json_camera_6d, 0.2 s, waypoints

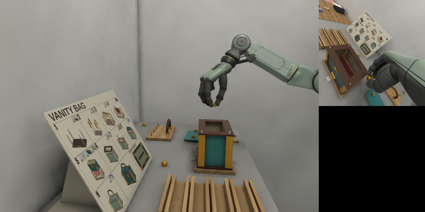R 220 -16 997, 0 98 19, -96 5 -26, 12, tips 20 40 148, 31 71 150, 8 72 149, -13 51 67. Base. Camera 373, -1 -98 -18
{"arm": {"position": [0.220, -0.016, 0.997], "rotation": [0.267, 0.178, -0.947, -0.964, 0.051, -0.262], "gripper": 0.012, "thumb": [0.020, 0.040, 0.148], "index": [0.031, 0.071, 0.150], "middle": [0.008, 0.072, 0.149], "ring": [-0.013, 0.051, 0.067]}, "base": [0.000, 0.000, 0.000]}

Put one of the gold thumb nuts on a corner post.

{"arm": {"position": [0.220, -0.015, 0.999], "rotation": [0.258, 0.179, -0.950, -0.966, 0.054, -0.252], "gripper": 0.000, "thumb": [0.022, 0.056, 0.143], "index": [0.030, 0.063, 0.147], "middle": [0.008, 0.064, 0.146], "ring": [-0.013, 0.050, 0.069]}, "base": [-0.030, 0.000, 0.027]}
